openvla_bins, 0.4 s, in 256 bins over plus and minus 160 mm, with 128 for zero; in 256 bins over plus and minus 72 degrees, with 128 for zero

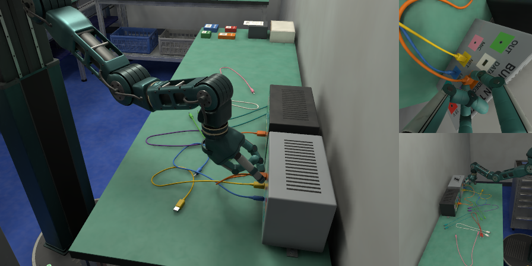R 136 101 810, 68 65 34, 72 -52 -45, 28, tips 0 29 106, 18 10 156, -15 9 156. Base. Camera 1488, -1 -83 -56

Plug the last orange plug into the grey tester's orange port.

128 128 128 128 128 128 66 128 128 128 128 127 124 125 130 128 128 128 128
